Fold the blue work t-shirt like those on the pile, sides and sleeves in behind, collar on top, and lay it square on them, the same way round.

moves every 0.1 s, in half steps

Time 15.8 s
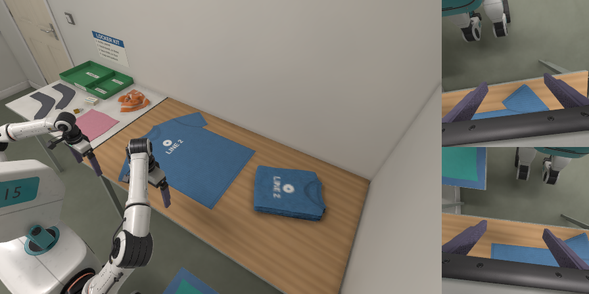C544 R436708392500600500417500556128e445657319 L352722440500600500417500556128e280669427

hold
B505500500
B517500500
B533500500
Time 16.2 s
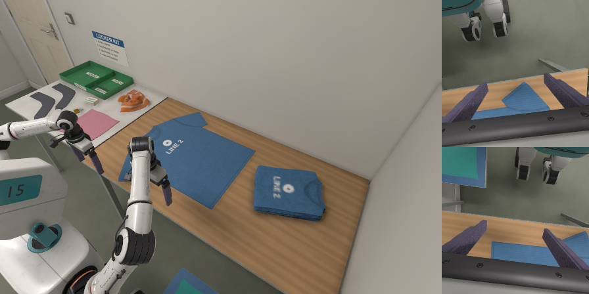C544 R439707395500600500417500556128e446657321 L355721443500600500417500556128e281669430

B546500500
B553500500
B554500500
B548500500
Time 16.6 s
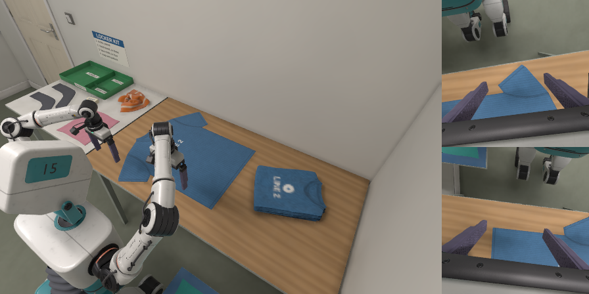C544 R452708415500600500417500556128e459657340 L368722463500600500417500556128e294669448

B538500500
B523500500
hold
hold
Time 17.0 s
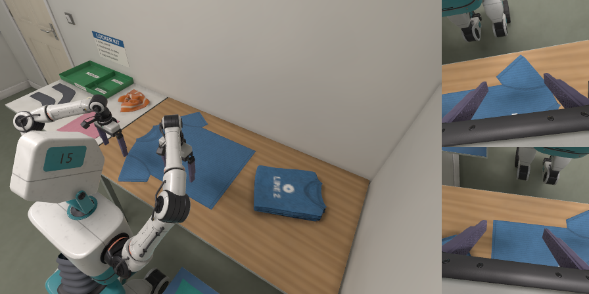C544 R457708422500600500417500556128e465657349 L373722470500600500417500556128e300669457

hold
hold
hold
hold
hold
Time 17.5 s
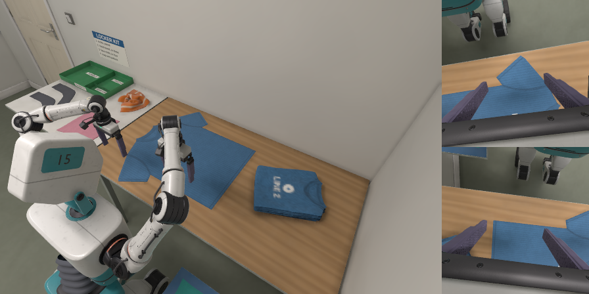C544 R457708421500600500417500556128e465657349 L372722469500600500417500556128e300669457

R500494500 L500494500
R500480500e500482500 L500480500e500482500
R500464500e500464500 L500464500e500464500
R500454500e500456502 L500452500e502456500
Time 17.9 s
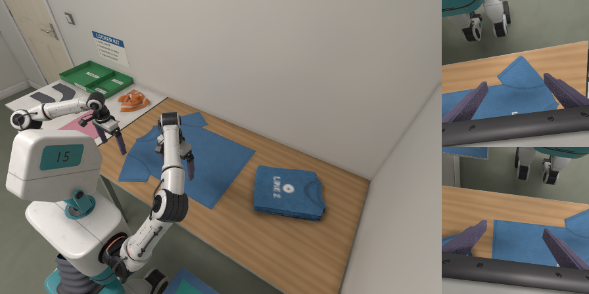C544 R457703421500600500417500556128e465653349 L372717469500600500417500556128e300665457

R500450500e498458502 L500450500e502456498
R500456500e498460500 L502458500e502458500
R500460500e500460500 L500462500e500460500
R500462500e500460500 L500460500e500460500
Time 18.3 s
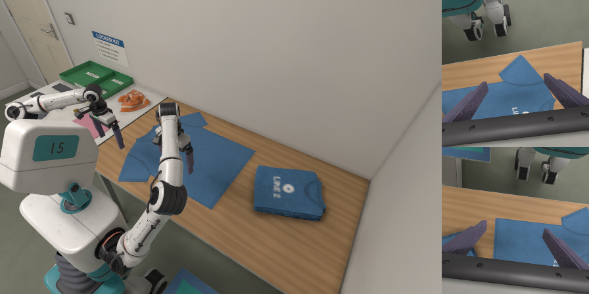C544 R457693421500600500417500556128e464644349 L372707469500600500417500556128e300656456

R500464500e500460500 L500462500e500460500
R500476500e504462498 L500476500e498464502
L500492500
hold
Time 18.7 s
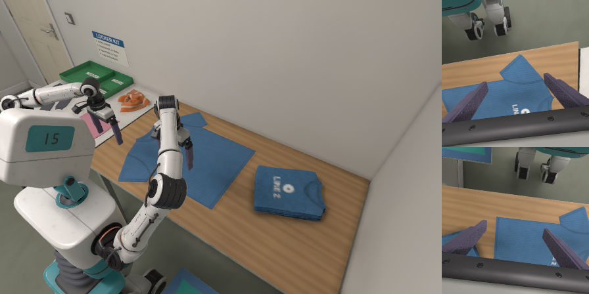C544 R457688421500600500417500556128e465637349 L372701469500600500417500556128e300649457

hold
hold
hold
R502500502500502500500 L500500502500498500500
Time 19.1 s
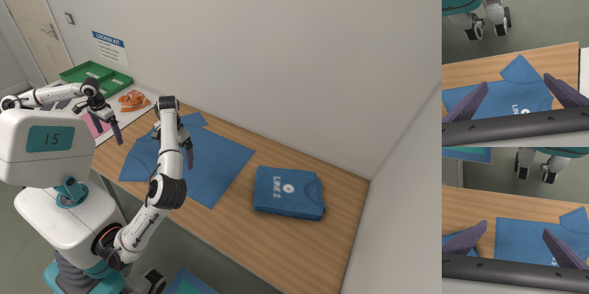C544 R457688421500600500418500557128e465637349 L372702469500600500417500556128e300649457

R506502503500506500496e508506505 L499504508500494500496
R510508505500510498500e514510505 L501508514500490500500
R515512508500514498492e511510507 L500510520500486500492
R519514512500518498500 L499514526500482500500
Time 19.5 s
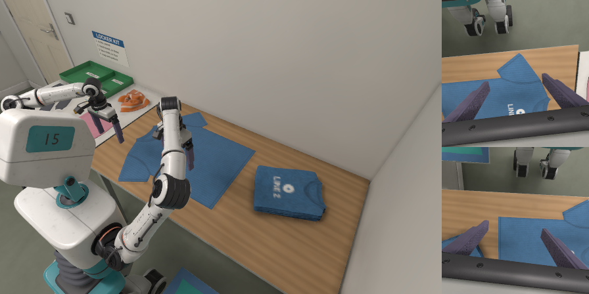C544 R459690423501600500423501564120e467639350 L372704473500600500413500549120e300650457

R521516514500522496495 L499516530500478500495
R525520515500524496500e509508511 L500518534500474500500
R529522515500526496495e517514512 L500520538500472500495
R528522517502528496500e511512513 L500522538500470500500e505512513
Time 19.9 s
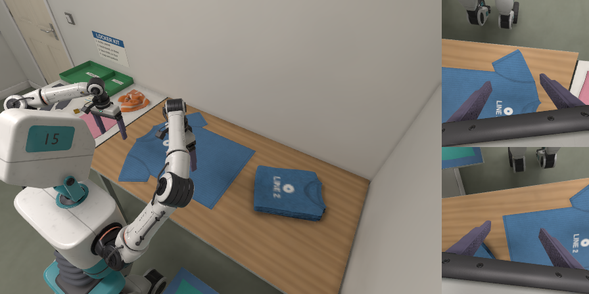C544 R465694426504600500437503577110e469641352 L372708481500600499405500530110e301651459

R528522519502528496495 L500522540502470500495
R528522517501528494500 L500520540502470500500
R528522517501528494494 L500520540500472500494
R528522517500528496500 L500522540500472500500e506516515
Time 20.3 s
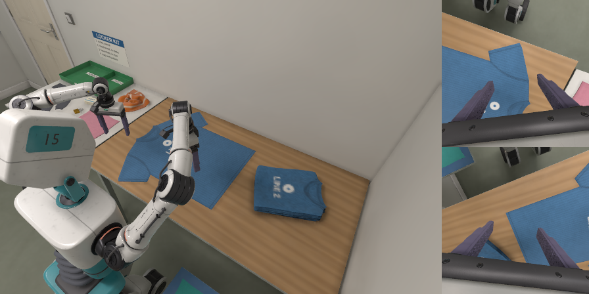C544 R471699430507600499455504589099e469642356 L372713489500600499400500508099e303653462

R528524517502528496495e512516517 L500522540502470500495
R530524517503528494500e514518518 L500522540502470500500e506516515
R530522517500528496495e504510519 L502520540500470500495e506522519
R528522519500528496500e498508522 L500522540500470500500
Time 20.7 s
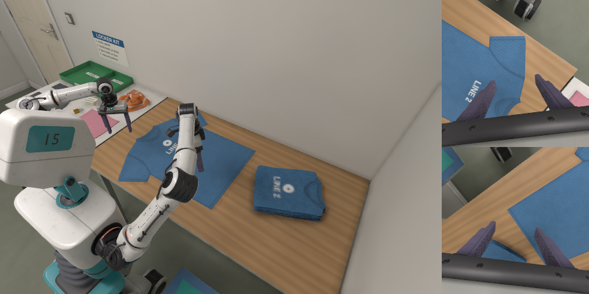C544 R477704433510600498473505596089e471645360 L373717497500600500401500487089e305657465

R528522519501530494495e504514521 L498524540500470500495
R531522515503530494500 L500522540502472500500e509518513
R528522517502528496494 L500520540502472498494e508522517
R528522517500528496500e505518525 L498522540500470500500e510520515
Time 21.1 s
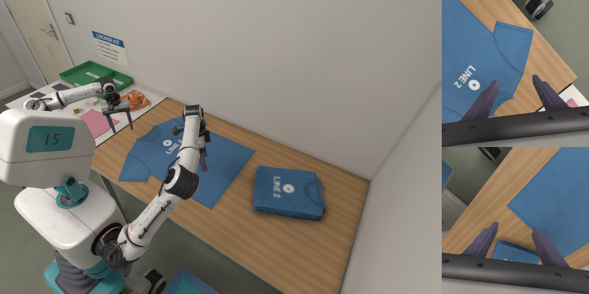C544 R484709437513599496498504600078e471648365 L372722507500600500407500463078e308661468

R528522517500528496495e509524525 L500522540500470500495
R530524517503528494500e507522525 L502522538502470500500
R528524517501528494495e503520524 L500520538502470500495
R528522517500528496500e501520526 L500520540502472500500e517516512
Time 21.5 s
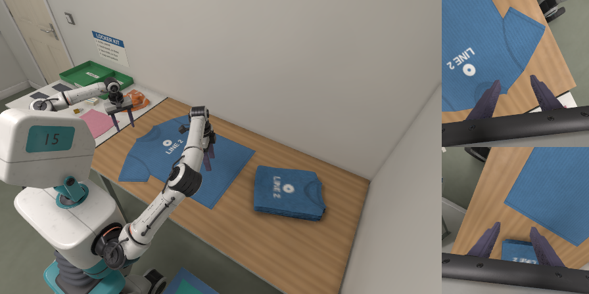C544 R490714441515599493520504598068e473653370 L372727516500600500418500442068e312664471

R528522517500528496495 L500524542500472500495e516528516
R528522517503528494500e501524526 L500522540500472500500
R526520517503526494496e505528527 L500520538502472500496
R527520515500526496500 L500518534502474500500
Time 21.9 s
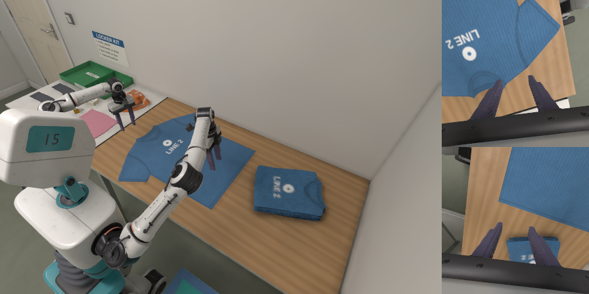C544 R496718444516598491538502592059e473659376 L372731524500600500431499428059e317669474

R525520515500524496497 L499518532502476500497
R519516512500518496500 L499516528500480500500
R515512510502514496500 L500512522500484498500
R511508507502510498500 L501508514502488500500
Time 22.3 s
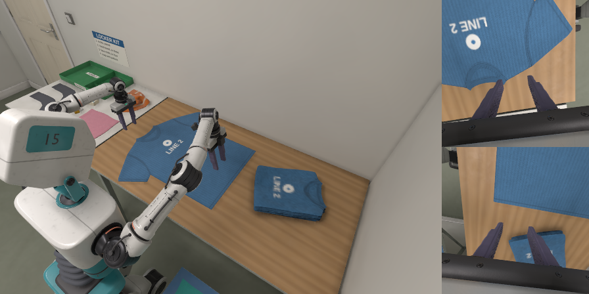C544 R501722447517598489552500585056e472663381 L372735530500600500444500417056e321671475

R508504505500506498500 L499504510502492500500
hold
R500500500500502500500
hold
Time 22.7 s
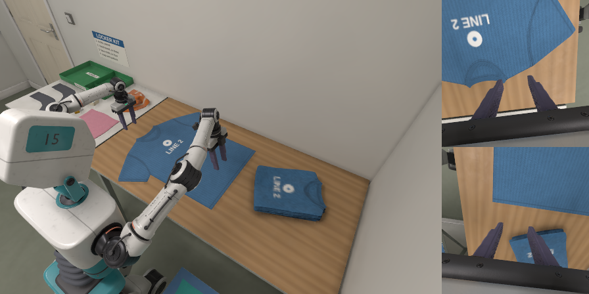C544 R501723447517598488555500584056e471664383 L372735531500600500446500416056e322672475

hold
R502508500 L500504500
R502516500502500502500 L500508502
R502532500504500504500 L498516504
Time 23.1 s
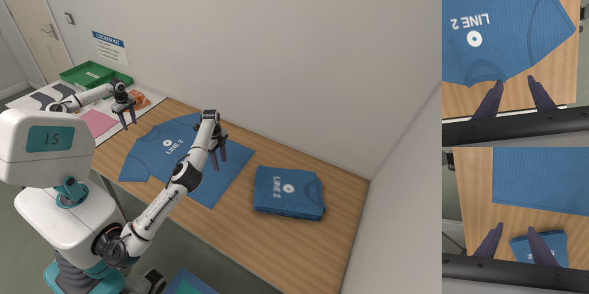C544 R502725448516598489555500584056e472664382 L372736531500600500446500416056e321672476

R502544500503500506500 L498524504
R502558500503500506500e530528487 L496534504
R502568502505500507500e534534485 L495542506e491526509
R502574502507500509500e530532485 L495550506
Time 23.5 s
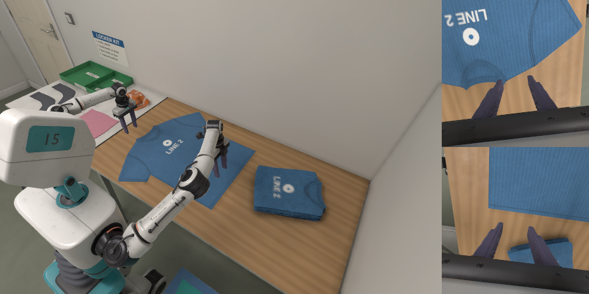C544 R502739448511599493555500584056e478670380 L371745532500600500446500416056e320676477

R502576502507498511500 L493554505
R502578500507500509500 L495558506
R504580500507500509500 L498562504
R502580500507500509500 L498562504
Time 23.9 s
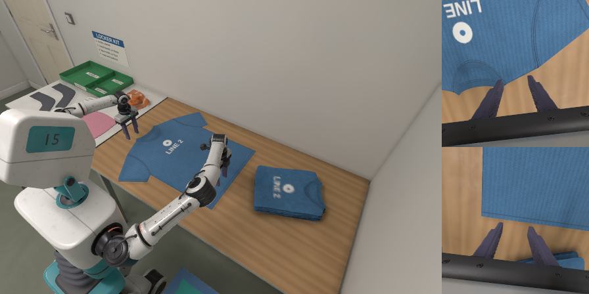C544 R503754448505600497554500584056e484677377 L370756533500600500446500416056e319682479

R500578500505500509500 L498564504
R500574500503500506500 L500566504
R502568502 L500564502
R502560500 L500558502
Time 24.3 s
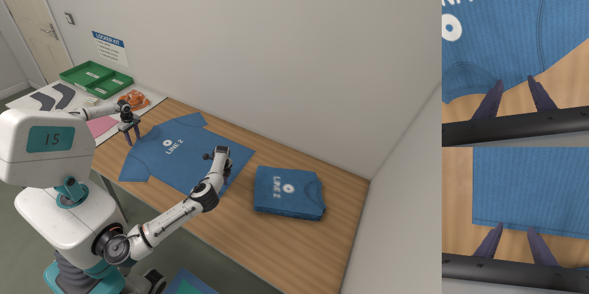C544 R503771448500600500554500584056e486686377 L370770534500600500446500416056e320688480

R500550500502500500500 L500550502
R500534500 L500536502
R500520500 L500522500
R500508500 L500510500
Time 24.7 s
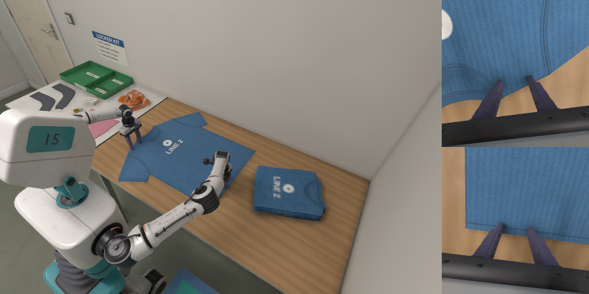C544 R503779448500600500554500584056e487690377 L370779534500600500446500416056e321692481

hold
R500500500500500500497
R500500500500500500496
R500500500500500500509
hold
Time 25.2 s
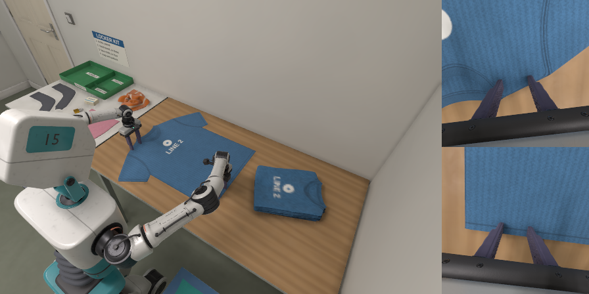C544 R503779448500600500554500584053e487690377 L370779534500600500446500416056e321692481

hold
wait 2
R500502500 L500502500
R500504498
R498506498 L502504500
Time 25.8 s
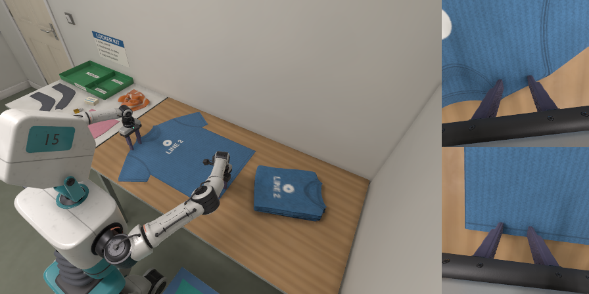C544 R503779448500600500554499584055e487690377 L370779534500600500446500416056e321692481

R498506500 L502506500
R500506500 L502506500500500500497
L500504500
R500506500
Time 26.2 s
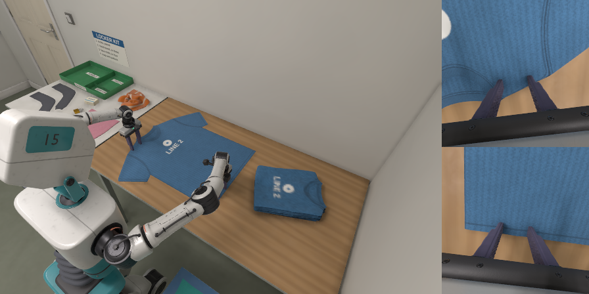C544 R503780448500600501554499584055e487691377 L370780534500600500446500416053e321693481

hold
L500504500
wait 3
R500506500500500500493 L500504498500500500495
hold
L500504500
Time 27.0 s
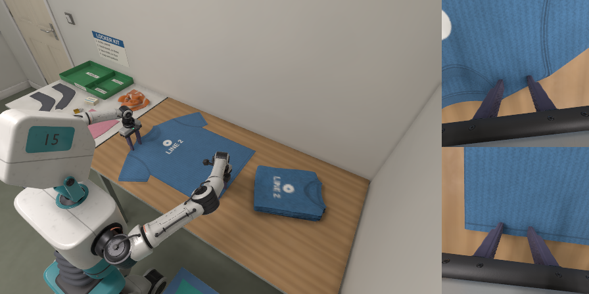C544 R503780448500600500554499584055e487691377 L370780534500600501446501416053e321693481

hold
hold
hold
R500506500500500500494 L500504500498500500494
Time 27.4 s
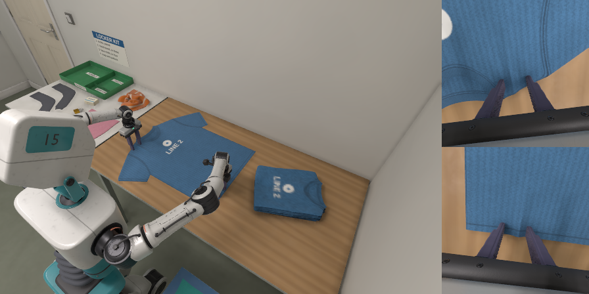C544 R503780448500600500554499584043e487691377 L370780534500600500446501416042e321693481

hold
L500504500500500502500
hold
R500506500500500500493 L500504500500500500494
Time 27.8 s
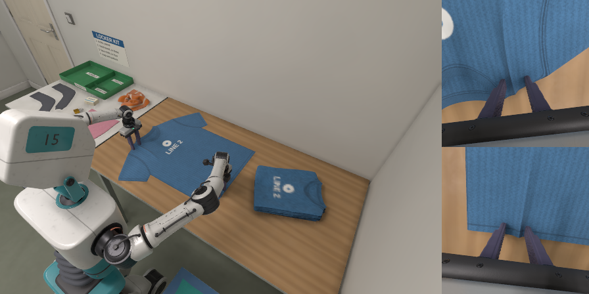C544 R503780448500600500554499584043e487691377 L370780534500600500446500416042e321693481

hold
hold
hold
R500506500500500500494 L498504500500500502493
hold
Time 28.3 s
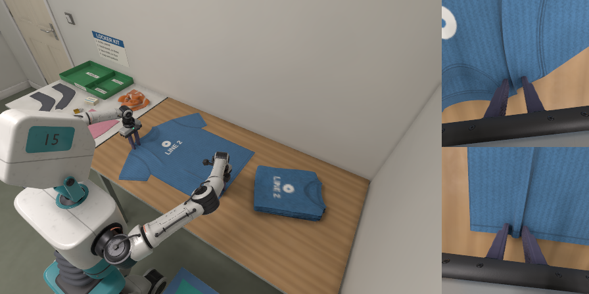C544 R503780448500600501554499584030e487690377 L371780534500600500446500416030e321693481

hold
hold
R500506498500500502494 L498504500500500500494
hold
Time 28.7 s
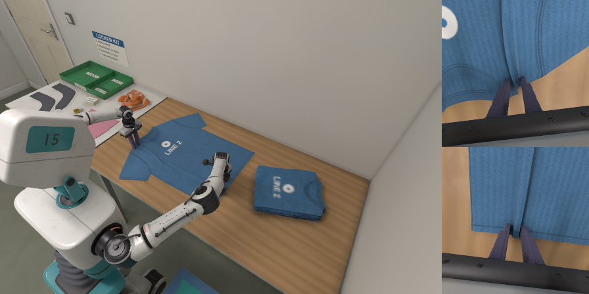C544 R502780448500600501554499584024e487691377 L370780534500600501446501416024e321693481

hold
hold
R502506500498500500494 L498504500498500502494
hold
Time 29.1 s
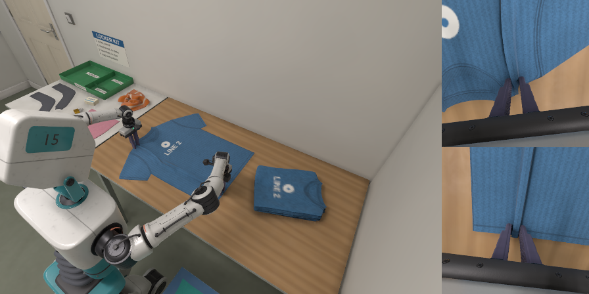C544 R503780448500600500554500584019e487691378 L370780534500600500446500416018e321693481

L500504500500500500500
hold
R500506500500500500493 L500504500500500500494
hold
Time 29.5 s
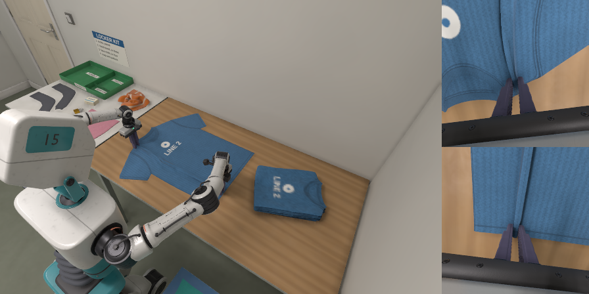C544 R503780448500600500554500584012e487691378 L371780534500600500446500416013e321693481

R500506498
hold
R500506498500500500495 L498504500500500502495
hold
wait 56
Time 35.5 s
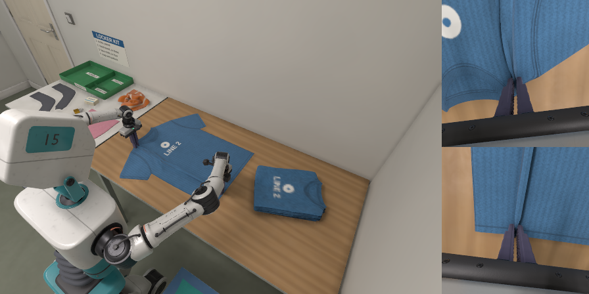C544 R503780448500600501554499584006e487691377 L371780534500600500446500416007e321693481

R500498498 L498496500
R500488498 L498486500
R500470500e496476500 L500470502
R502454502500500500495e496474500 L502454502
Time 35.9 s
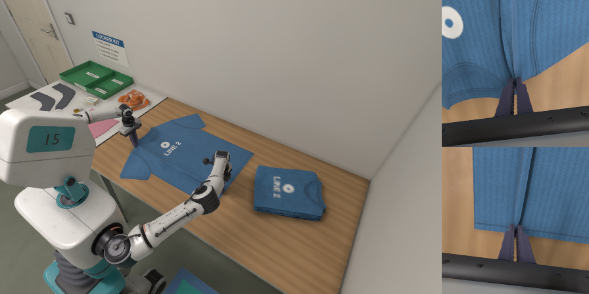C544 R503777448500600500555500584006e487688377 L370777534500600500446500416006e321691481

R503442506e494474495 L504444504500500498500
R505438507502500498500 L503438506502500498500
R507434509504500496500 L505434509504500498500
R509434511504500496500 L509434511504500496500e505468494
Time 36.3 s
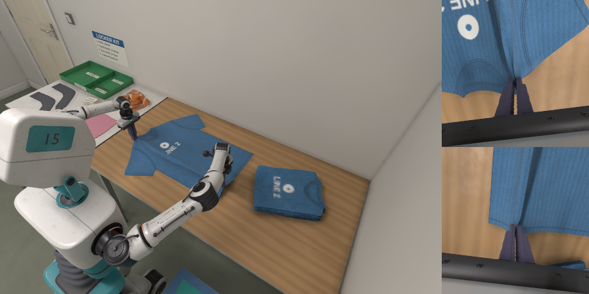C544 R504763449501600502554497584004e486682376 L371763535501600502446502416006e320686480

R510436515504500496500 L510436515504500496500
R510436517504500496500 L510436519504500498500
R512436517504500496500 L510436519504500498500
R514436518504500496500 L512436517506500497500
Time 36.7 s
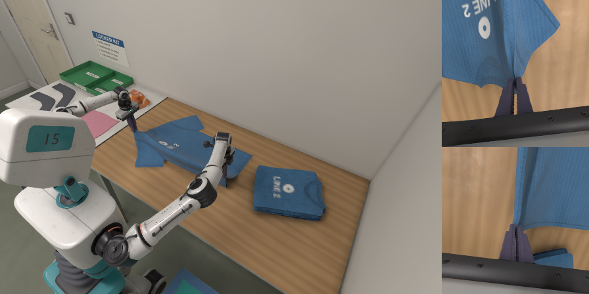C544 R506751452503600505554494584004e484677376 L373751539503600505446506416006e323680478

R514436518506500497500 L512436519508500497500
R512436517509500495500 L512438519508500497500
R514438518509500493500 L512436519509500495500
R514438518509500493500 L512436517509500493500
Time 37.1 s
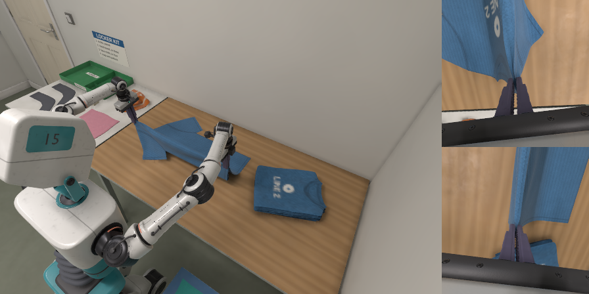C544 R509735456507599511554487583004e481673378 L376735543507599511446513417006e325676477

R514438520509500493500 L512438519511500493500
R514438520509500493500 L512440521511500495500
R512444519509500495500 L512446519508500497500
R510452517509500495500 L510454517506500497500
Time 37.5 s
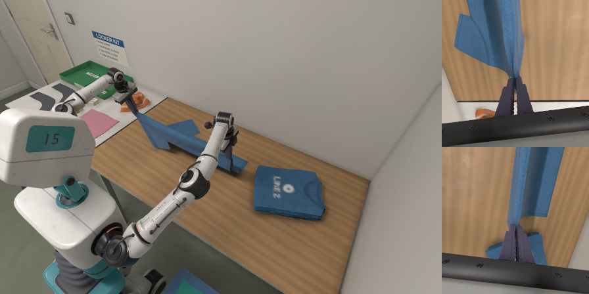C544 R512722461511598518553479582004e478669380 L379722547511598518447521418006e329672475

R509468511 L507466513506500497500
R507480507504500496500 L505478509
R504490504
hold
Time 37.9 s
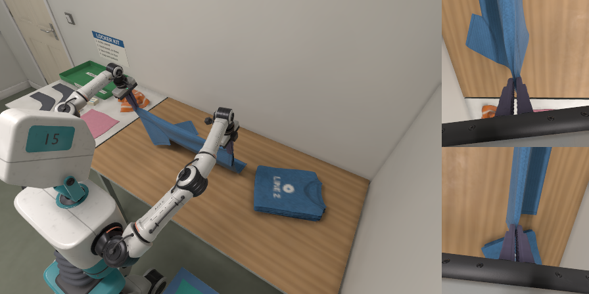C544 R513716462514597521553475581004e476668381 L381716549513597520447524419006e333671474

hold
hold
hold
hold
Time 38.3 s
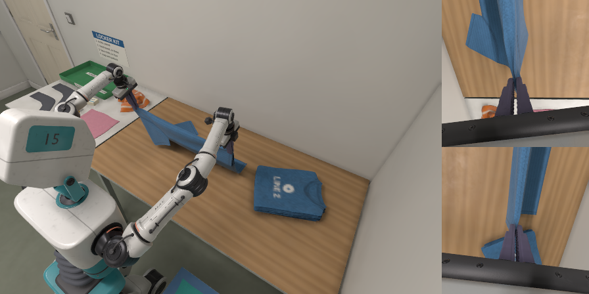C544 R513716462514597521553475581004e476668381 L380717549513597520447524418006e332671474

R500500500
hold
hold
hold
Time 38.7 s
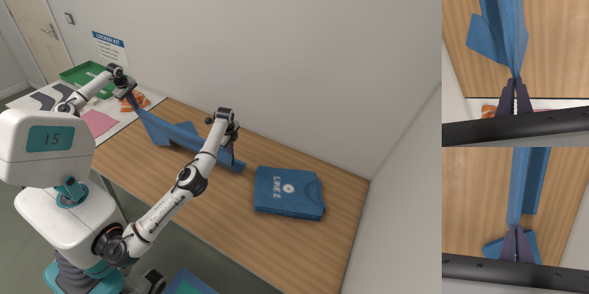C544 R513717462514597521553475581004e476668381 L380717549513597520447524418006e332671474

hold
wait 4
R500494500 L498492500502500498500
R500486498502500498500 L498486498
R498474498506500497500 L498474498506500497500
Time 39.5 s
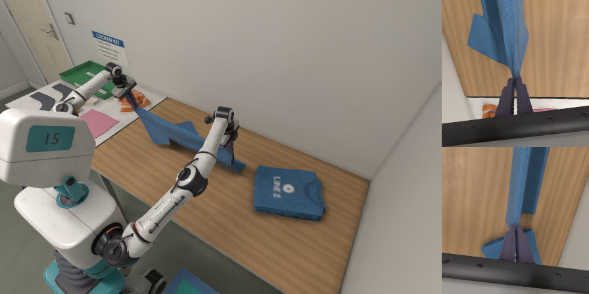C544 R513715462514597522552474581004e476668380 L380715549513597522448526419006e331670474

R498464496511500495500e508470467 L498462496509500493500
R495452491513500493500 L495452493511500491500
R491442489513500491500 L491444489513500491500e447468484
R492438485515500490500 L491436487517500490500e440466480
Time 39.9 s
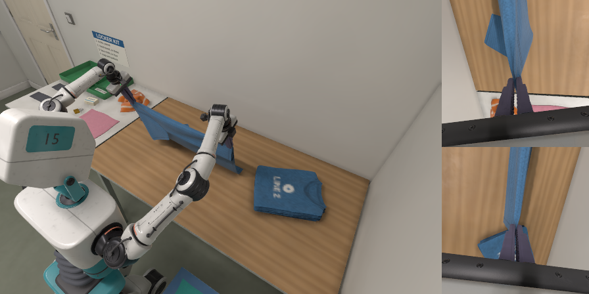C544 R512705461519594529551465579004e478660371 L379705548519594529449535421006e321664472

R490434483517500490500 L490434483517500490500
R488432481519500488500 L486432478517500488500
R484432478519500488500 L484432478519500488500
R483434474519500488500 L482436476519500488500
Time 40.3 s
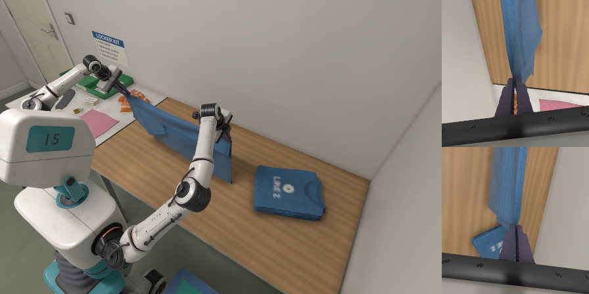C544 R509689456529585544546448572004e480653357 L376689543528585544454552428006e307660467

R483438472519500488500 L483438472519500488500
R481442470517500490500 L481440472517502488500
R479444468515500490500 L479444470515502490500
R476444465515500492500e494484443 L476446465513500491500
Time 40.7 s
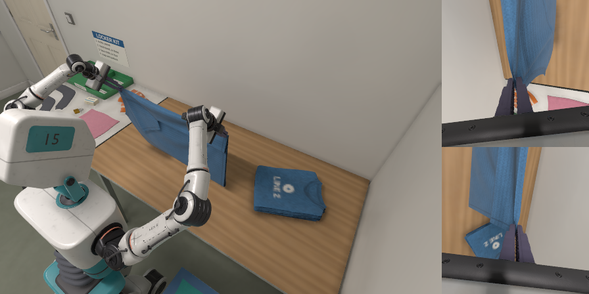C544 R504676449536576554541435564004e480650343 L372676536535576554458565436006e294659462

R474444459513500493500e494488445 L472444459513500493500
R471446453511500493500e503502450 L469444452513500493500
R467448450511500491500e509510453 L467448450511500491500e458518483
R465450448513500491500e511516455 L465452448511500491500e461528492
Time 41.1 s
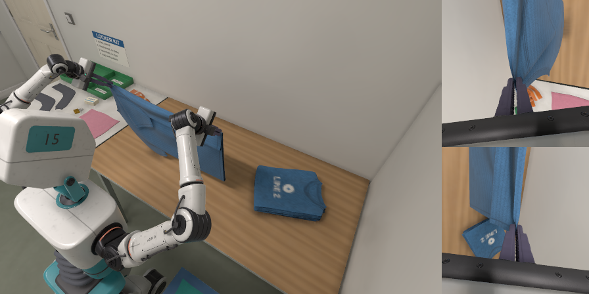C544 R497664439540568562537427557004e480650332 L365664526540568561463573443006e284661458

R462456446513500493500e514522459 L462456446511500493500e466532496
R462462442511500493500e518526466 L462462442511500493500e468534499
R464470442511500493500e517528472 L462470444511500493500e470536497
R464480444511500493500e517530476 L462478446511500493500
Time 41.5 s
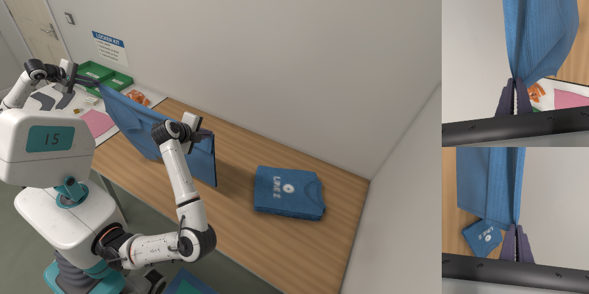C544 R490657428543560567533420551004e484655323 L357657515543561567467580449006e276669457

R462486444509500493500e513526475 L462486444509500495500
R462490444507500495500e510522481 L462490442506500497500e477528493
R462494444504500496500e506516481 L462494444504500496500
R464496444502500498500 L462496444504500498500
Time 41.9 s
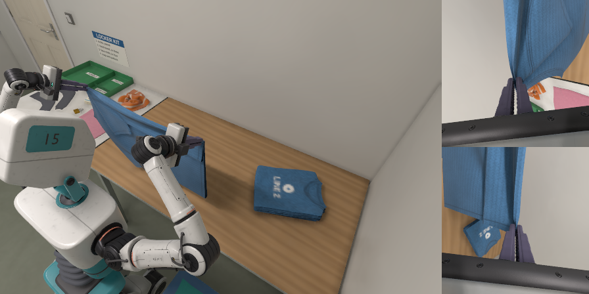C544 R481654415546554571529416546004e486661318 L348654502546555570470584454006e270676455

R460496441502500498500 L460496441504500498500e485520492
R458496439504500498500e500510480 L460496439502500498500e486520495
R460496439504500498500e500510484 L460498441502500498500e489516493
R462498442502500498500 L460496439504500498500e491512493
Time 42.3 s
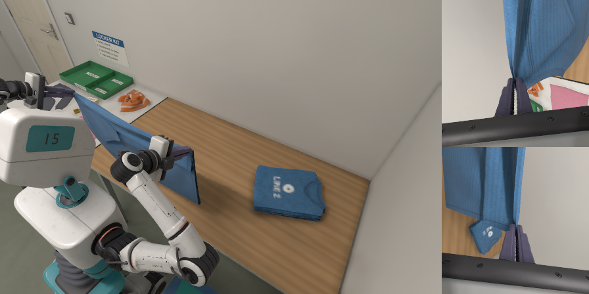C544 R472653402546551573528414543004e486663312 L339653489547551572472586457006e266680453

R462498442502500496500 L462498442504500498500
R463498446504500498500e497502490 L463498448502500498500
R467498452504500498500e498502496 L467498452502500498500
R474500461 L474500459
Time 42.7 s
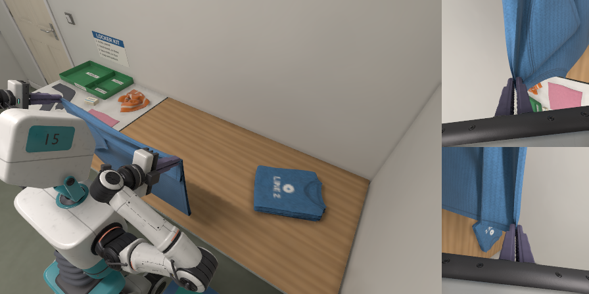C544 R463653389547547574526412540004e485664309 L331653476548547574474588460006e264683451

R479500468500502498500 L479500468500500498500
R484500478 L486500478e491500489
R491500487500500500500 L491500487500500500500e491500489
R497500494 L495500493e497498494
